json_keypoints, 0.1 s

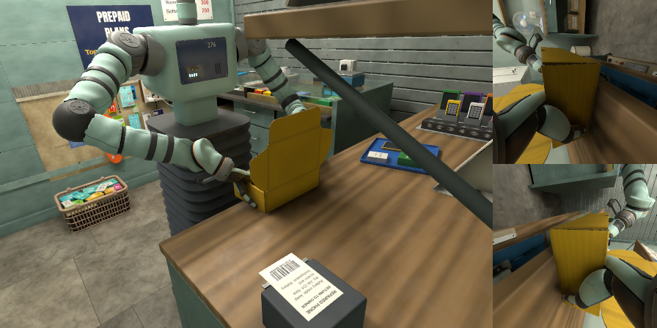R 440 -98 879, 69 -1 -72, 1 100 0, 5, tips 13 28 105, 17 44 105, 4 45 105. L 444 108 883, 71 1 -71, -1 100 0, 5, tips 13 -31 104, 17 -48 105, 3 -48 105. Base. Camera 955 -521 1311, -72 55 -43, 63 78 -6
{"right": {"points": [357.2, -96.6, 966.3, 439.9, -110.5, 879.5, 440.2, -86.0, 879.4], "thumb": [13.0, 27.5, 104.5], "index": [17.5, 44.4, 105.1], "middle": [3.9, 44.9, 105.1]}, "left": {"points": [358.5, 107.0, 967.5, 443.4, 120.5, 882.9, 443.7, 96.0, 882.8], "thumb": [12.8, -30.9, 103.8], "index": [17.5, -47.6, 104.6], "middle": [3.3, -48.4, 104.7]}, "base": [0.0, 0.0, 0.000]}

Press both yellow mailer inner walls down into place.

{"right": {"points": [354.8, -99.8, 959.1, 441.9, -110.0, 876.6, 442.0, -90.0, 876.7], "thumb": [14.9, 46.4, 97.6], "index": [16.9, 32.5, 100.1], "middle": [3.8, 38.0, 102.1]}, "left": {"points": [358.7, 110.5, 962.9, 445.2, 120.2, 879.7, 445.0, 100.2, 879.7], "thumb": [14.8, -47.8, 96.7], "index": [16.9, -37.5, 100.2], "middle": [3.6, -42.8, 102.7]}, "base": [0.1, 0.0, 0.000]}
